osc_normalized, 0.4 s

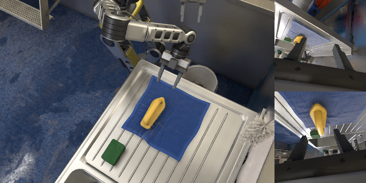R 409 -373 1046, -5 -67 -74, 100 0 -7, 62. L 372 -53 1078, 23 -63 -74, 92 40 -5, 63. Camera 621 -852 2026, -28 35 -89, 88 47 -8

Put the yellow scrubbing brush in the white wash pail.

[0.038, -0.011, -0.017, -0.073, -0.094, -0.090, -0.13, -0.011, 0.011, -0.006, -0.053, -0.101, -0.083, -0.08]
